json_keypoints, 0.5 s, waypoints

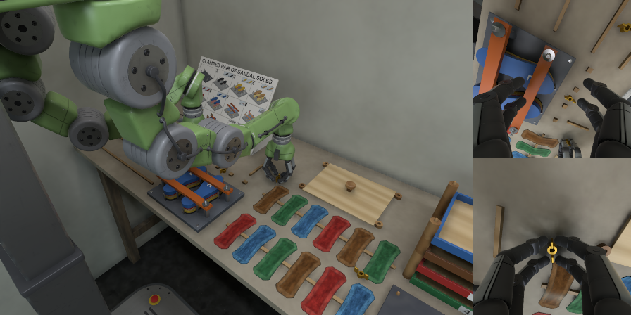R 574 -158 18, 0 0 -100, 33 -94 0, 9, tips 19 -13 145, 18 12 145, -18 12 145, -18 -12 145. L 401 59 106, 0 0 -100, 90 43 0, 90, tips 19 56 147, 18 -51 147, -18 -51 147, -18 51 147. Base. Camera -137 -621 709, 59 55 -59, 67 -74 -1
{"right": {"points": [573.9, -158.5, 137.9, 568.8, -144.8, 17.9, 578.4, -172.1, 17.9], "thumb": [18.7, -13.2, 145.2], "index": [18.4, 11.7, 145.1], "middle": [-18.4, 11.9, 145.0], "ring": [-18.4, -11.7, 145.0]}, "left": {"points": [402.0, 58.3, 226.3, 451.1, 82.6, 106.1, 351.7, 34.8, 106.5], "thumb": [18.6, 55.7, 147.0], "index": [18.4, -50.6, 146.7], "middle": [-18.4, -51.2, 146.9], "ring": [-18.4, 51.1, 146.9]}, "base": [0.0, 0.0, 0.000]}

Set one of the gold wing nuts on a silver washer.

{"right": {"points": [573.6, -158.7, 138.1, 567.7, -142.3, 18.1, 579.1, -174.9, 18.1], "thumb": [18.7, -15.1, 147.2], "index": [18.4, 15.8, 147.0], "middle": [-18.4, 15.9, 146.9], "ring": [-18.4, -15.7, 147.0]}, "left": {"points": [443.0, 36.9, 217.4, 464.8, 67.8, 97.4, 422.2, 5.4, 97.4], "thumb": [18.6, 40.2, 147.0], "index": [18.4, -28.4, 146.7], "middle": [-18.4, -29.7, 146.9], "ring": [-18.4, 29.6, 146.9]}, "base": [-0.2, 0.0, 0.000]}
